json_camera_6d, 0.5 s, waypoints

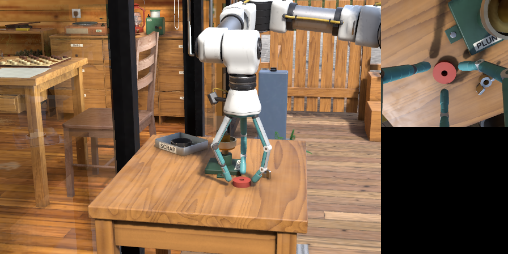R 119 109 1266, 2 96 27, 93 -12 35, 53, tips 0 -33 199, 29 16 199, -28 16 200. Camera 1296, -2 -96 -27
{"arm": {"position": [0.119, 0.109, 1.266], "rotation": [-0.369, -0.244, 0.897, 0.929, -0.116, 0.351], "gripper": 0.053, "thumb": [0.000, -0.033, 0.199], "index": [0.029, 0.016, 0.199], "middle": [-0.028, 0.016, 0.200]}}

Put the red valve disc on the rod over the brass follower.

{"arm": {"position": [0.119, 0.122, 1.270], "rotation": [-0.369, -0.244, 0.897, 0.929, -0.115, 0.351], "gripper": 0.053, "thumb": [0.000, -0.033, 0.199], "index": [0.029, 0.017, 0.199], "middle": [-0.028, 0.016, 0.199]}}
